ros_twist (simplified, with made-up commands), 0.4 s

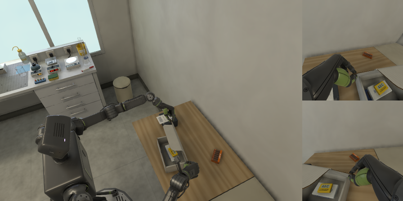R 625 -180 1041, 18 68 -71, 97 -24 1, 0, tips 15 40 124, 16 52 125, 6 44 68, -10 40 60, -21 39 54. L 690 140 1042, -10 -69 -72, -99 13 1, 0, tips 15 -39 123, 18 -51 124, 6 -43 71, -10 -40 63, -21 -40 57. Base. Camera 266 -598 2106, 25 66 -71, 91 -41 -5

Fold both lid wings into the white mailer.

right_twist: {linear: {x: -0.024, y: 0.040, z: -0.013}, angular: {x: 0.06, y: -0.01, z: -0.49}}
right_gripper: {position: 0.000}
right_thumb: {thumb_x: 0.000, thumb_y: 0.000, thumb_z: 0.000}
right_index: {index_x: -0.002, index_y: -0.003, index_z: 0.000}
right_middle: {middle_x: 0.000, middle_y: 0.000, middle_z: -0.006}
right_ring: {ring_x: 0.000, ring_y: 0.002, ring_z: -0.003}
right_little: {little_x: -0.002, little_y: 0.002, little_z: -0.006}
left_twist: {linear: {x: -0.058, y: 0.013, z: -0.010}, angular: {x: -0.05, y: -0.01, z: 0.66}}
left_gripper: {position: 0.000}
left_thumb: {thumb_x: 0.000, thumb_y: 0.000, thumb_z: 0.000}
left_index: {index_x: 0.000, index_y: 0.000, index_z: 0.000}
left_middle: {middle_x: 0.001, middle_y: 0.000, middle_z: -0.007}
left_ring: {ring_x: 0.000, ring_y: 0.000, ring_z: -0.007}
left_little: {little_x: -0.001, little_y: 0.000, little_z: -0.005}
cmd_vel: {linear: {x: 0.000, y: 0.000}, angular: {z: 0.000}}
